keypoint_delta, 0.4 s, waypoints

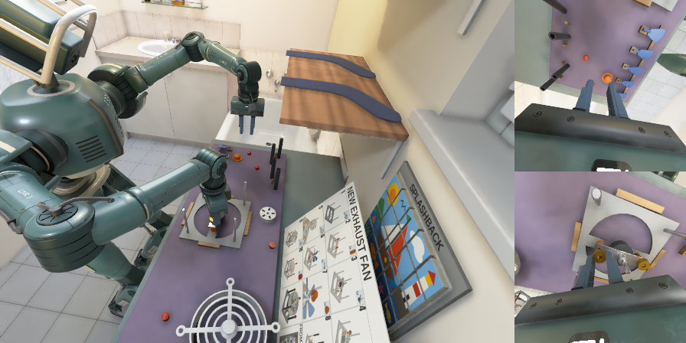R -82 591 453, 0 100 1, -38 0 92, 21. L -3 486 769, 0 100 1, -100 0 5, 26. Base. Camera 675, 5 66 75, 100 -7 0

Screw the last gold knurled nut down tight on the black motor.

R498507499499501505502501496 L500500500 B500500500
